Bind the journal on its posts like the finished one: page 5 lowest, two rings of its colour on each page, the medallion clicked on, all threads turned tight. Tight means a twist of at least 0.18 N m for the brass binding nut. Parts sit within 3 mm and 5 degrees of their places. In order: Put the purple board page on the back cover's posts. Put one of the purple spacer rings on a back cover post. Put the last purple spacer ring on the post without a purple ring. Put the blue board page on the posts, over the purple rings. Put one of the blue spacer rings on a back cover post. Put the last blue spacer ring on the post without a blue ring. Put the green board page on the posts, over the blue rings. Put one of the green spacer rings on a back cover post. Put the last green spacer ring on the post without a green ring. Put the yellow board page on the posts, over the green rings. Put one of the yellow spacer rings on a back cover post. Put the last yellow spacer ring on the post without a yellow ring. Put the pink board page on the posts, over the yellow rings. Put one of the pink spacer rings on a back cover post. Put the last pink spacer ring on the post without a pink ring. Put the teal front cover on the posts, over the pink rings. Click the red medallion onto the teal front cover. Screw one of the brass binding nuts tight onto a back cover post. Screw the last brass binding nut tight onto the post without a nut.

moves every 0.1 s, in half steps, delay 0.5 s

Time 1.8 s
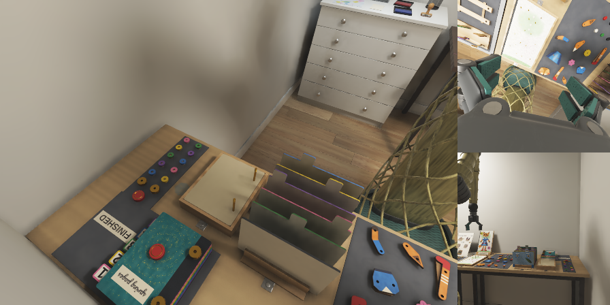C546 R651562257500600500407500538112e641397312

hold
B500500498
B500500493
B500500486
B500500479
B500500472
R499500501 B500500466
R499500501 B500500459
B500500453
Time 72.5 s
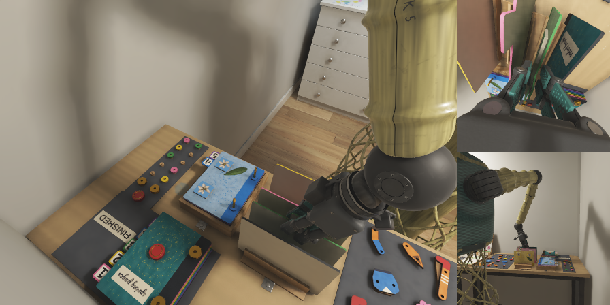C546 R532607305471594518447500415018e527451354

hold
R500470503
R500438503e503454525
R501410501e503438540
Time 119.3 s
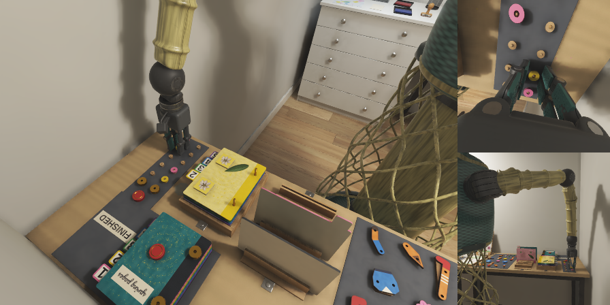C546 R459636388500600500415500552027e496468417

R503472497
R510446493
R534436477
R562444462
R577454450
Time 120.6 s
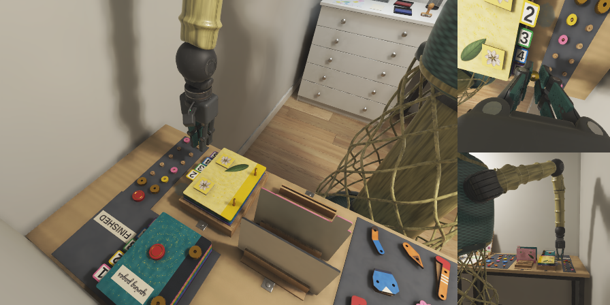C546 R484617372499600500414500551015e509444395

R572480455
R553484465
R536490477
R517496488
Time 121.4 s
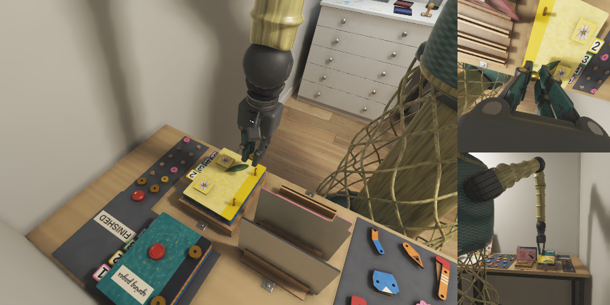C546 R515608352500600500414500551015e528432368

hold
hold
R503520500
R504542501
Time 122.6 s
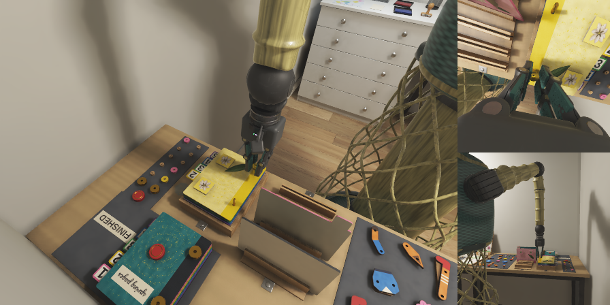C546 R517617352500600500415500552015e526440363

hold
hold
hold
hold
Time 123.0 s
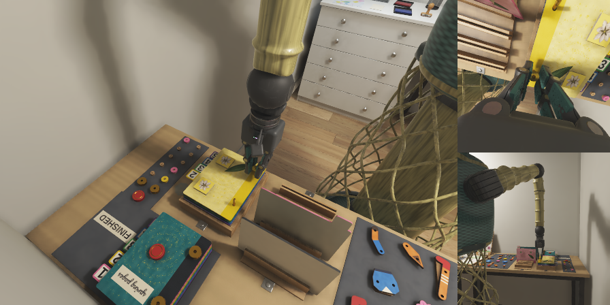C546 R517618352500600500415500552015e526441362

R500500500
hold
hold
hold
R501512499
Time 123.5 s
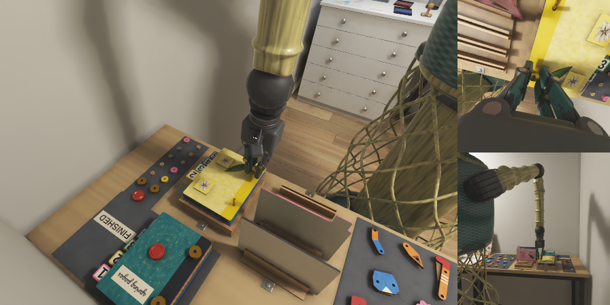C546 R517619352500600500415500552015e526441362

R501524499
R500524500
R500516500
R501508501
R501502501500500500510
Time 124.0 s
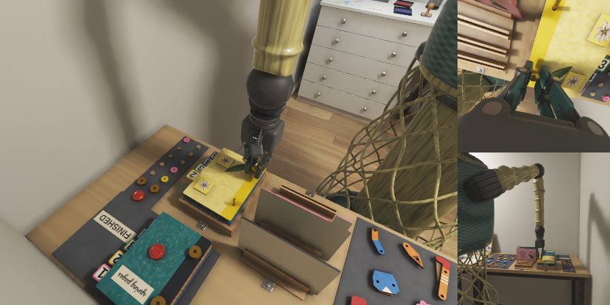C546 R516619352500600500415500552015e526442362

hold
hold
hold
hold
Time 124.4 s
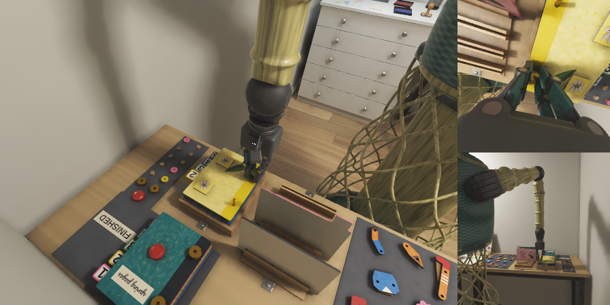C546 R517623352500600500415500552015e525446360

hold
hold
R500474500
R494450500500500500509
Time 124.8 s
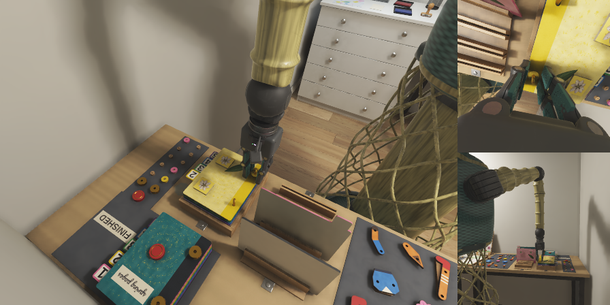C546 R517623352500600500415500552025e525446360

R469446500
R439460502
R412484507
R403506508
R400514508e447534569
R400514505e450538566
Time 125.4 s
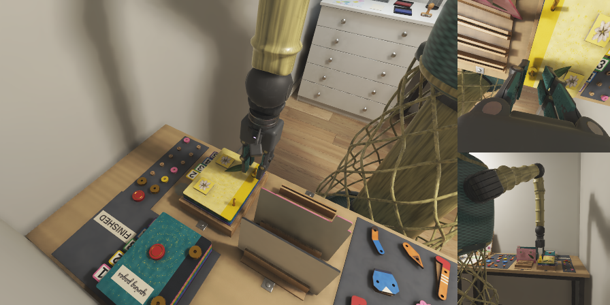C546 R514615352500600500415500552034e525439365

R402514505e455542557
R402516505e461544551
R401520507e462550547
R404524507e465556541
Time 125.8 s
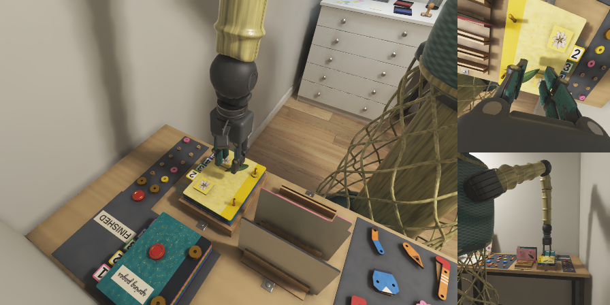C546 R494615353501600500415501552034e515442380

R414528505e471558533
R427530504e476556524
R445522502e483544514
R465514502e490528507
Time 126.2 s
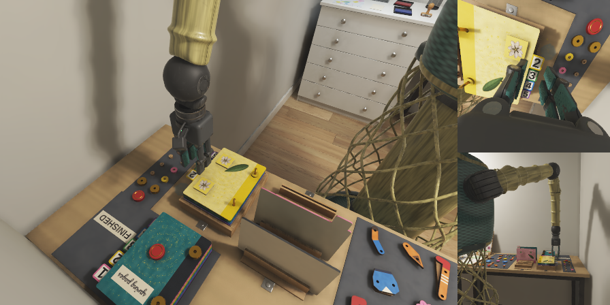C546 R472618355501600500415501552034e506452393

R484506499e496514501
R499502499501498501500e499504499
Re500500497
hold
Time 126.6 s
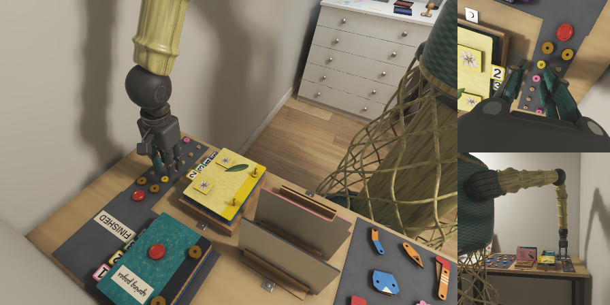C546 R456624356501600500415501552034e501463399

hold
hold
hold
hold
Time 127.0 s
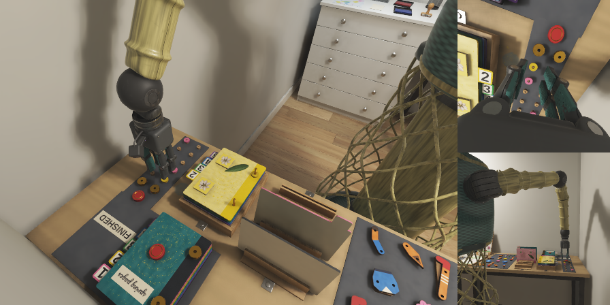C546 R454625356500600501414500551034e500465400

R501498499
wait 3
R501518499500502500492
R503536497
R503540497
R500534497
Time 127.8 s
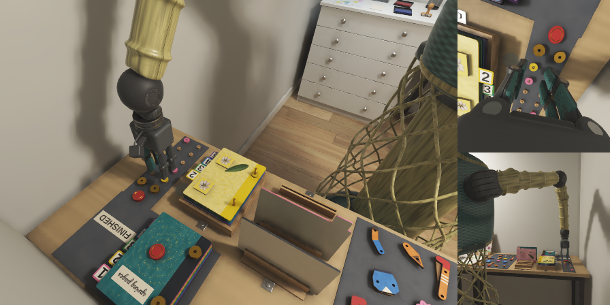C546 R454625356500600501414500551034e500465399

R500530500499500501500
R500524500
R501514501
hold
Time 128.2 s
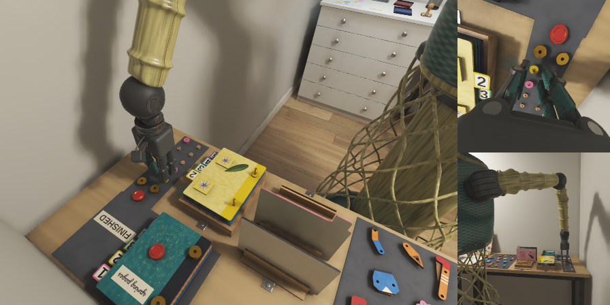C546 R454631355500600501415500552026e499470398

hold
R501498499500500500485
hold
hold
